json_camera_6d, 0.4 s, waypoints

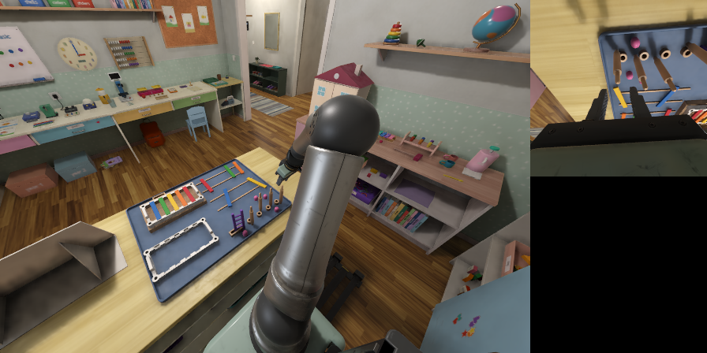R 79 19 824, -23 53 82, -74 45 -50, 36. Base. Camera 733, 0 -74 -67
{"arm": {"position": [0.079, 0.019, 0.824], "rotation": [0.632, 0.718, -0.292, -0.741, 0.449, -0.500], "gripper": 0.036}, "base": [0.000, 0.000, 0.000]}

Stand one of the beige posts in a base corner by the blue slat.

{"arm": {"position": [0.079, 0.077, 0.877], "rotation": [0.632, 0.718, -0.292, -0.741, 0.448, -0.501], "gripper": 0.043}, "base": [0.000, 0.000, 0.000]}
